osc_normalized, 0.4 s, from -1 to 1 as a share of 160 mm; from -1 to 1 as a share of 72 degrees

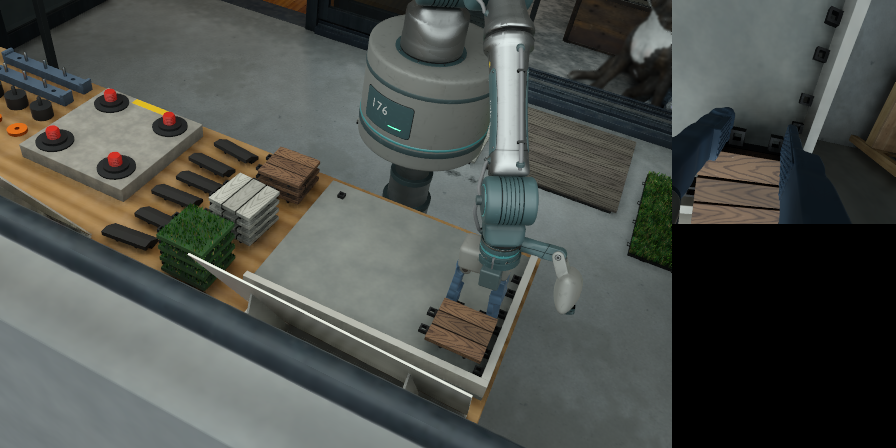R 493 535 58, -5 11 -99, -30 95 12, 56. Base. Camera 1240 804 919, -55 -48 -68, -71 70 8

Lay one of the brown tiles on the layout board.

[0.012, 0.041, -0.058, -0.007, 0.011, -0.007, -0.02, 0.000, 0.000, 0.000]
